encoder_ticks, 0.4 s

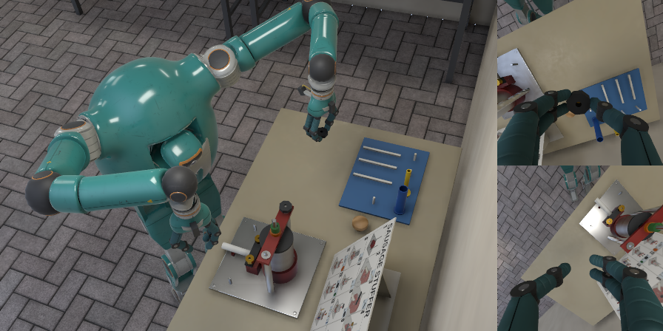R joints 126 59 -89 85 118 -96 -22, 490 -153 351, -1 0 -100, 26 96 0, 27, tips 0 -22 145, 12 22 147, -12 21 147. L joints 84 102 -55 122 -70 94 139, 355 352 263, 1 0 -100, -9 100 0, 25, tips 0 21 145, 12 -21 146, -12 -23 147. Torso joints 467. Base. Camera 1176 -390 1463, -55 32 -77, 60 79 -10
3482,2714,1040,3010,3396,954,1794,27,0,-22,145,12,22,147,-12,21,147,3002,3204,1428,3436,1254,3114,3630,25,0,21,145,12,-21,146,-12,-23,147,467,0,0,2048

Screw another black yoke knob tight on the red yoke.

3481,2715,1040,3011,3396,955,1793,27,0,-23,145,12,21,147,-12,22,147,3124,2982,1428,3345,1248,3225,3816,11,0,3,139,12,-7,142,-12,-8,142,467,0,0,2048
